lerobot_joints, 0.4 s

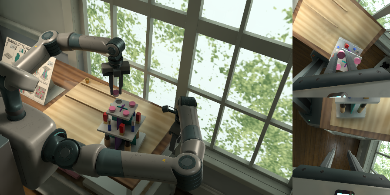R joints 126 76 -122 110 -77 87 121, 494 -480 208, 0 10 -100, 100 0 0, 51. L joints 106 1 -83 83 105 -99 127, 554 -110 319, 0 1 -100, 69 -73 -1, 31. Torso joints 645. Base. Camera -517 -853 1372, 68 36 -64, 50 -86 5
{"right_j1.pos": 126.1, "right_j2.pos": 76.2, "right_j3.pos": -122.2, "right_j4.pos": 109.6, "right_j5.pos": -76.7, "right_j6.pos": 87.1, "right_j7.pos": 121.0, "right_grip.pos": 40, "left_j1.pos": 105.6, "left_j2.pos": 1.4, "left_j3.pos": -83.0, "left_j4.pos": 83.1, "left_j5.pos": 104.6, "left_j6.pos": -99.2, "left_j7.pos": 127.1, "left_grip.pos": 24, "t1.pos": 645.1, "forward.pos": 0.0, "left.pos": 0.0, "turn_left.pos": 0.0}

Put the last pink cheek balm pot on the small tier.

{"right_j1.pos": 126.1, "right_j2.pos": 76.1, "right_j3.pos": -122.2, "right_j4.pos": 109.6, "right_j5.pos": -76.7, "right_j6.pos": 87.1, "right_j7.pos": 121.0, "right_grip.pos": 40, "left_j1.pos": 103.9, "left_j2.pos": -0.5, "left_j3.pos": -84.0, "left_j4.pos": 82.7, "left_j5.pos": 103.2, "left_j6.pos": -97.2, "left_j7.pos": 130.0, "left_grip.pos": 19, "t1.pos": 645.2, "forward.pos": 0.0, "left.pos": 0.0, "turn_left.pos": 0.0}
